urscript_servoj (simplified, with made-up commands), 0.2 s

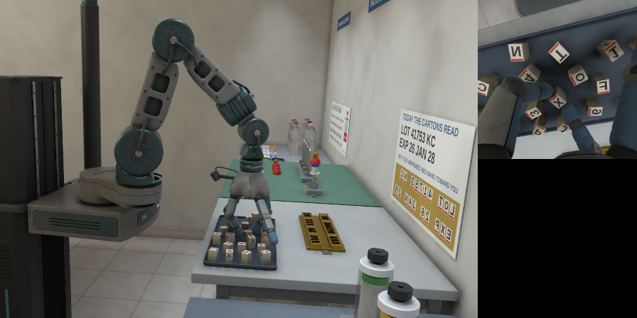R joints 37 -56 9 134 0 38 -17, 456 -9 37, 0 0 -100, 80 60 0, 25, tips 0 -22 157, 124 0 138, 0 22 158, -124 0 138. Torso joints 588. Base. Camera 570 -1082 437, -13 97 -19, 99 14 5
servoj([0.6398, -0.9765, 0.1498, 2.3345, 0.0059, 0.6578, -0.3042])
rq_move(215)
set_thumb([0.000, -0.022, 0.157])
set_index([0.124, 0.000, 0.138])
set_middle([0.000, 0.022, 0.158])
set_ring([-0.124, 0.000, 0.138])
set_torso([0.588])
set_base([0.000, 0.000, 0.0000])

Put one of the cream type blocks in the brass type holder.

servoj([0.6392, -0.9761, 0.1581, 2.3384, 0.0060, 0.6443, -0.3044])
rq_move(231)
set_thumb([0.000, -0.017, 0.157])
set_middle([0.000, 0.016, 0.158])
set_base([0.000, 0.000, 0.0004])
